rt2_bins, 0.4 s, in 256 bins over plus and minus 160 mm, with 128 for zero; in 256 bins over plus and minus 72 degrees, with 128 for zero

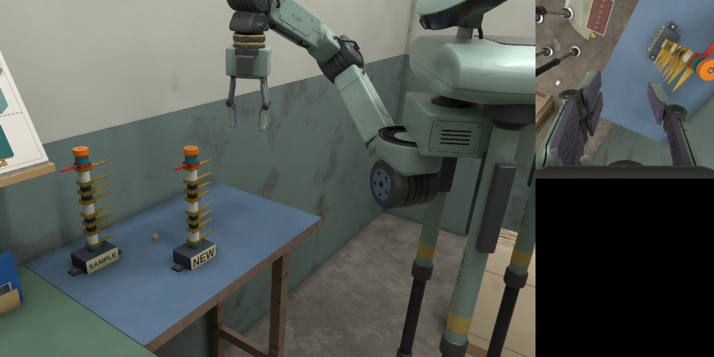R 565 5 352, 0 0 -100, 100 -5 0, 50. Base. Camera 459 923 608, 6 -92 -39, -100 -8 3

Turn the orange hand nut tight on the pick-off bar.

1 128 128 128 128 128 128 149 128 128 128
